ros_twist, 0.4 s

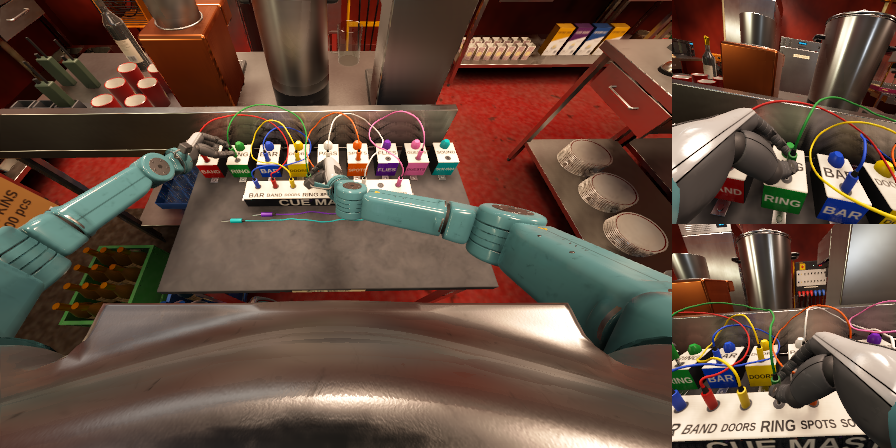R 525 73 94, 30 66 -68, 94 -32 11, 2, tips 16 34 124, 16 58 126, 7 45 64. L 612 325 113, 39 -68 -62, -90 -44 -7, 2, tips 15 -35 124, 16 -59 125, 7 -45 64. Base. Head 0 62. Camera 92 0 611, 47 0 -88, 0 -100 0

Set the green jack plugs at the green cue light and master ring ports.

right_twist: {linear: {x: 0.000, y: 0.000, z: 0.000}, angular: {x: 0.00, y: 0.00, z: 0.00}}
right_gripper: {position: 0.010}
right_thumb: {thumb_x: -0.003, thumb_y: -0.031, thumb_z: 0.006}
right_index: {index_x: -0.005, index_y: 0.036, index_z: 0.007}
right_middle: {middle_x: -0.001, middle_y: -0.002, middle_z: 0.018}
left_twist: {linear: {x: 0.000, y: 0.000, z: 0.000}, angular: {x: 0.00, y: 0.00, z: 0.00}}
left_gripper: {position: 0.006}
left_thumb: {thumb_x: 0.000, thumb_y: 0.010, thumb_z: 0.002}
left_index: {index_x: -0.001, index_y: -0.011, index_z: 0.001}
left_middle: {middle_x: 0.000, middle_y: 0.001, middle_z: 0.003}
cmd_vel: {linear: {x: 0.000, y: 0.000}, angular: {z: 0.000}}
head: {pan: 0.00, tilt: 0.00}
